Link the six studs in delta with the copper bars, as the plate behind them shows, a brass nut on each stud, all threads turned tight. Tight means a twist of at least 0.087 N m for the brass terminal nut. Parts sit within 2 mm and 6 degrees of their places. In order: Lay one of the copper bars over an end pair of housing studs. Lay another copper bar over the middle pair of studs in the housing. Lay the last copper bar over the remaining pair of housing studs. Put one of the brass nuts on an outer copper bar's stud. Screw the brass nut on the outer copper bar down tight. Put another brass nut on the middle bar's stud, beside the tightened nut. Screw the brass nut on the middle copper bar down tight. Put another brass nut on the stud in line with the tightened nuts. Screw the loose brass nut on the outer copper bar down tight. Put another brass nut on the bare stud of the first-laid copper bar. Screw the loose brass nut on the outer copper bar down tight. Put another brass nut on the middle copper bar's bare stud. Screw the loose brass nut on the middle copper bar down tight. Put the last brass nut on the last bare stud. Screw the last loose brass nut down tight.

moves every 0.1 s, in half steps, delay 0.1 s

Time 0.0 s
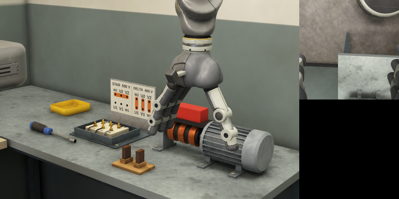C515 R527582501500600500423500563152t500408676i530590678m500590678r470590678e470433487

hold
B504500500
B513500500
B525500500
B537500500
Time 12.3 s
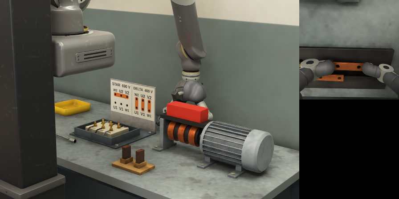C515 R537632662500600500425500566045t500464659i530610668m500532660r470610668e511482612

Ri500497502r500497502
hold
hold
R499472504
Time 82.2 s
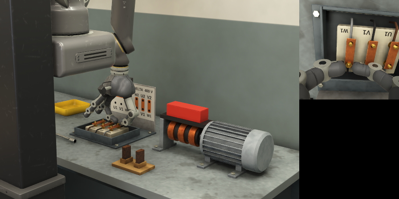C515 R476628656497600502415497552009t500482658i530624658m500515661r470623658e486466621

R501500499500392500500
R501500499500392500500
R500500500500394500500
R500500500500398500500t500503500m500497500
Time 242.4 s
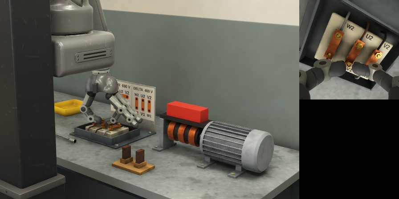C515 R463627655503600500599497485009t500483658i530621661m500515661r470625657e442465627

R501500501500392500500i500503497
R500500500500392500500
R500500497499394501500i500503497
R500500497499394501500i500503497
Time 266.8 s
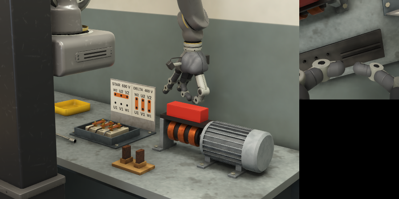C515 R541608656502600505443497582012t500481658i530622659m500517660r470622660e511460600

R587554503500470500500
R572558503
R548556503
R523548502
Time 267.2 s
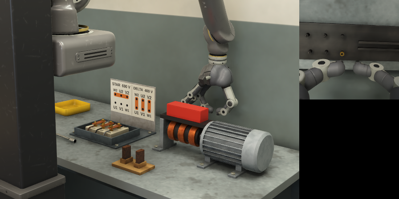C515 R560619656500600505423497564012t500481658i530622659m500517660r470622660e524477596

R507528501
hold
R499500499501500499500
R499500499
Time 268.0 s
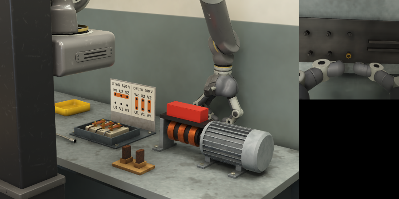C515 R563627656501600506423497564012t500481658i530622659m500517660r470622660e526484597

R499526501
R499522501
R501516501
R500512500
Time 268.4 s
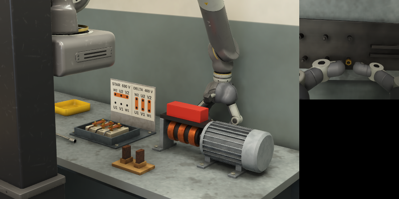C515 R563632656500600506423497564012t500481658i530622659m500517660r470622660e527489598

R499508499
hold
hold
Rt500505500i500503497m500495500r500503497
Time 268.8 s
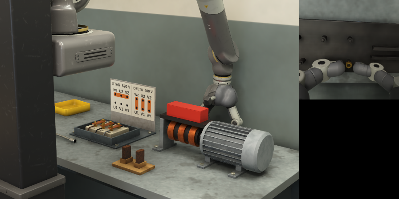C515 R563634656501600506423497564012t500481658i530622659m500517660r470622660e527490598

hold
Rt500505500m500495500
Rt500504500i500503497m500494500
Rt500504500m500495500
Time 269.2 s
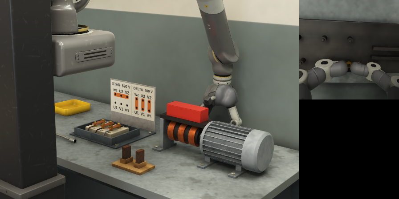C515 R563634656501600506423497564003t500486658i530621660m500512661r470621661e527490598

Rt500500499i500503497m500497498
Rt500502497i500500499m500495495r500501499
Ri500496503r500496503
R500498500t500504498i500495504m500494497r500494505
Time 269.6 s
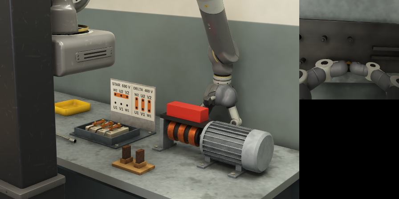C515 R563634656501600506423497564003t500485658i530618663m500511660r470619662e527490598

R500492500i500496503r500495504
R500486500
R500484500i500499500r500498501
R500482500
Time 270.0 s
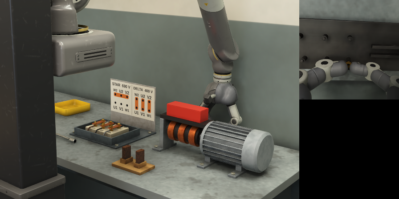C515 R563632656501600506423497564002t500485658i530610669m500511660r470613667e527489598

R500480500
R500482500i500504497r500496503
R500490500r500494504
Rr500496503
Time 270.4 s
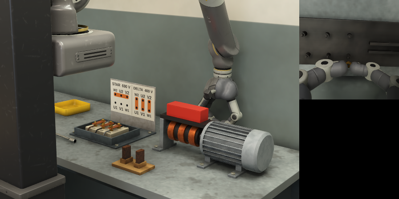C515 R563628656501600506423497564002t500485658i530605672m500511661r470610669e526486597

Rr500500499
hold
R499490499
R496462499500498500500r500495503
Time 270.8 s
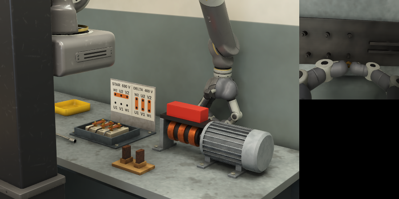C515 R563628656501600506423497564002t500485658i530605672m500511661r470607670e526485597

R486436501500490500500r500493504
R469418502500474500500
R456416501500458500500
R452426500500446500500
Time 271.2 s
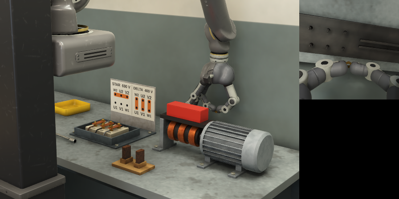C515 R558613656500600506415497552002t500485658i530605672m500511661r470601673e524474595

R449440500499440501500
R448454501499438501500
R449462503499436501500
R450468501499438501500
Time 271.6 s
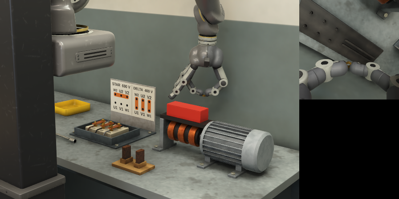C515 R547601657497600506400497508002t500485658i530605672m500511661r470601673e521462589

R452470503500438500500
R449474500500438500500
R448476501500438500500
R448480501499438501500
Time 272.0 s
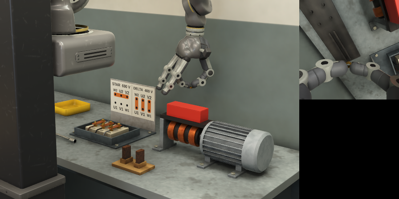C515 R536594657496600504409498460002t500485658i530605672m500511661r470601673e520457586

R446482503499438501500
R444484503500440500500
R439486502500440500500
R432490501500438500500
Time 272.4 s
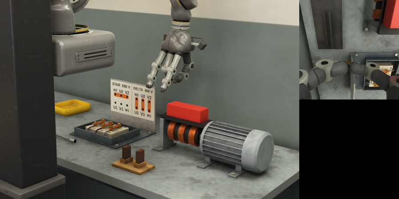C515 R523590658494600501438497422002t500485658i530605672m500511661r470601673e518454585

R424494501500440500500
R411496503499444501500e500506506
R400502504499454501500e513522506
R398512503500474500500e498516520
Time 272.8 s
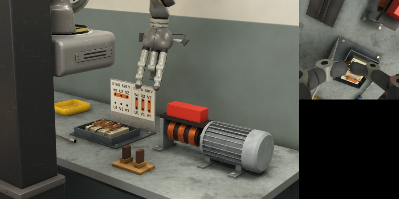C515 R505589659494600498479497402002t500485658i530605672m500511661r470601673e516453586

R397520501500490500500e476506535
R395528503e468506544
R401536502
R407546502
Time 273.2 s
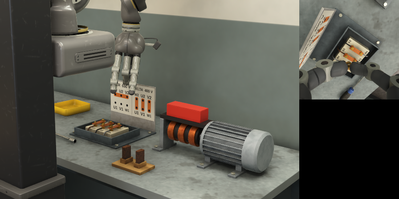C515 R482594660495600498487497401002t500485658i530605672m500511661r470601673e513456594

R411558500
R418568501
R431574502
R449578500
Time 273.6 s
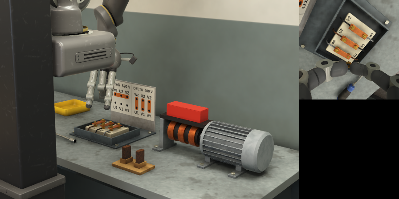C515 R461610660495600497487497401002t500485658i530605672m500511661r470601673e502466611

R466574499
R482560500
R492540500
R499516501
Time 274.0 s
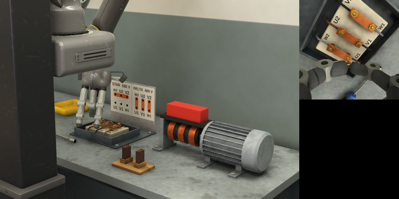C515 R456623660495600497487497401002t500485658i530605672m500511661r470601673e498474618

R501502499
hold
hold
R501506501
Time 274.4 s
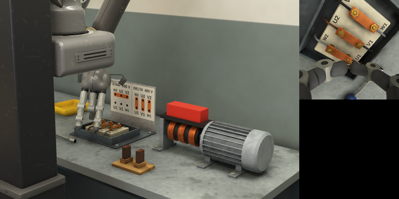C515 R456624660495600498487497401002t500485658i530605672m500511661r470601673e498475619

R501510501
R500510500
R500508500
R500506500
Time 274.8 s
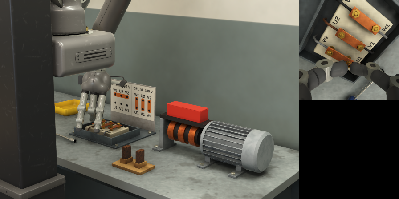C515 R456626661495600498487497401002t500485658i530605672m500511661r470601673e498476619

R500504500
hold
hold
R499502499500540500500m500493496r500499500e460476512
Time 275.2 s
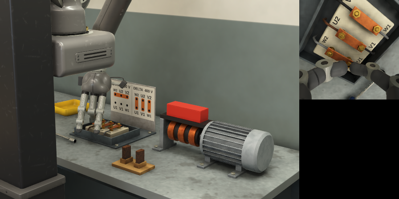C515 R456627661495600498487497401002t500485659i530605672m500511660r470601673e498477620

R499502499500582497500t500506496i500504497m500490495r500497501e415454523
R497500500498598496500r500496502e417460520
R499500501497600497500i500503498
R499500501499600499500r500497502
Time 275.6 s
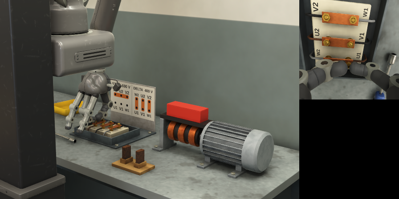C515 R456627661496600500426497433002t500485658i530604673m500511660r470597675e482469624

R499500501499606499500
R500500503496610499500
R500500503496610499500
R501500501497610500500
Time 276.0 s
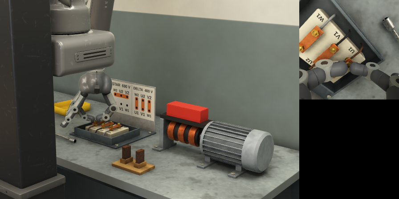C515 R455627661497600501400497500002t500485658i530605672m500511661r470596676e475467625

R501500501500608500500
R501500501500608500500
R501500501500610500500
R503500500500610500500
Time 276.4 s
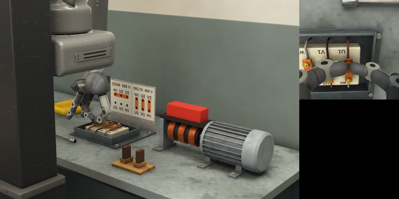C515 R455627661498600502434497575002t500485658i530605672m500511661r470595676e465465627

R503500500500608500500
R503500500500608500500
R503500500500610500500
R503500497500610500500
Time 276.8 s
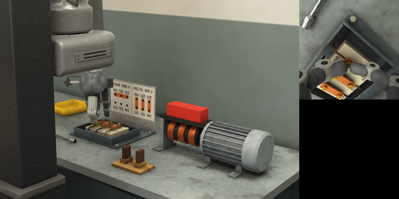C515 R455627661501600503514497599002t500485659i530605672m500511661r470595676e455464627

R503500497500608500500
R503500497500608500500e450504498
R503500497500610500500
R500500497500590500500t500503498i500502499m500495497
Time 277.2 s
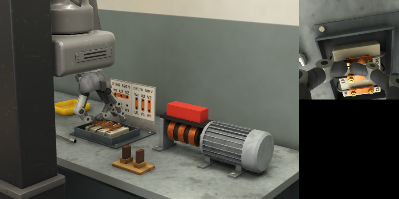C515 R456627661503600501589497545002t500485659i530605672m500511661r470595676e442466627

R500500497500554500500t500501500i500501500m500499500
R500500497500524500500t500498500m500502500
R500500497500508500500t500497500m500503500
Rm500504500
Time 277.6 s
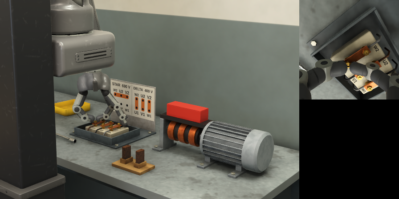C515 R456627661503600501598497519004t500484659i530605672m500511661r470595676e438466627

Rt500499500i500509494r500514492
Rt500500499i500515489m500502499r500518489
R500500500500474500500i500511492r500519488
R500500500500428500500r500516488
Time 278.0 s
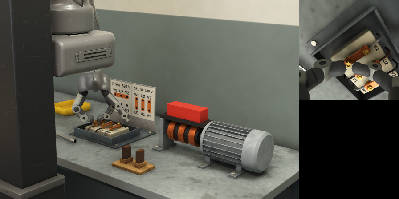C515 R456627661503600501596497527009t500483658i530614666m500515660r470612667e439466627

R500500500500400500500i500505496
R500498500500392500500r500507494
R499498501500392500500i500505496
R500500500500394500500i500505496r500502499
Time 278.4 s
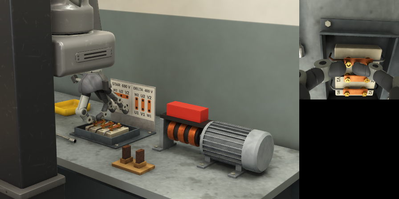C515 R456627661502600503555496583009t500483658i530617663m500515660r470622658e447465627

R501500499500394500500i500505496
R500500500500394500500i500505495r500501499
R499500499500392500500
R500500497499392499500
